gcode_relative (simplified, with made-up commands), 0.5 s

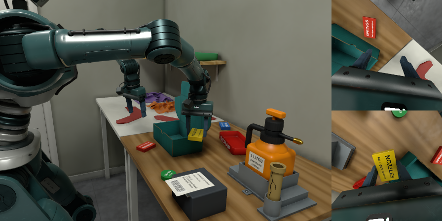R 561 -140 122, 1 0 -100, -77 64 -1, 51. L 410 133 146, 15 8 -99, -40 92 1, 80. Base. Camera 129 -842 442, 38 88 -28, 92 -40 0

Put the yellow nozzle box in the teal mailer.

T1 G91 G1 X3.2 Y80.8 Z-2.9 A0.5 B-0.2 C-29.0 S48.4
T2 G91 G1 X-5.0 Y-9.2 Z-42.2 A0.2 B-1.8 C3.9 S77.0
